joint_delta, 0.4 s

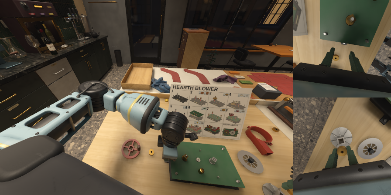R joints 99 80 -89 109 -99 77 -120, 418 -452 73, 1 -1 -100, 49 87 -1, 27. L joints 105 16 -96 112 78 -86 18, 378 9 85, 1 0 -100, -98 -20 -1, 44. Torso joints 424. Base. Camera 183 30 561, 71 27 -65, 36 -93 0

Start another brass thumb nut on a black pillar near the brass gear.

R551442473630487542534473 L472604472543458524532500 B500500500
